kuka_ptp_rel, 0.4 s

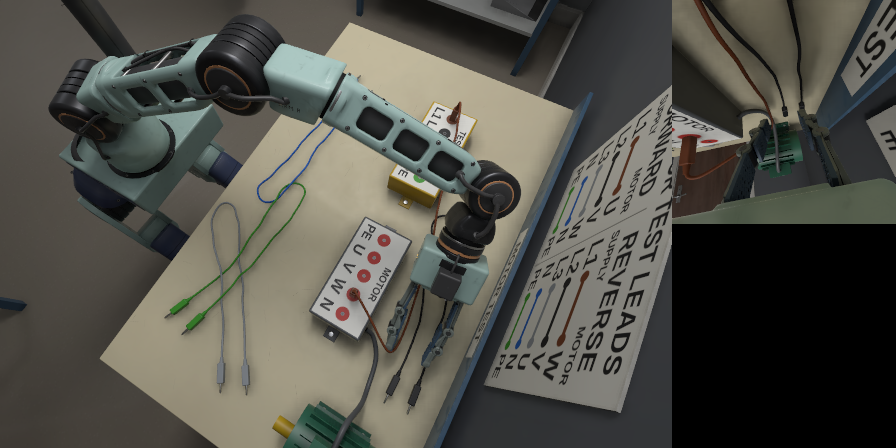R joints -17 59 -12 53 -39 76 -73, 700 -75 60, 7 -74 -66, 99 10 0, 50. Torso joints 233. Base. Camera 631 -142 700, -21 28 -94, 86 50 -5

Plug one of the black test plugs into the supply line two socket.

PTP_REL {A1 0.32, A2 -1.06, A3 -0.04, A4 0.00, A5 -0.08, A6 0.36, A7 -1.06}
GRIP(49.4)
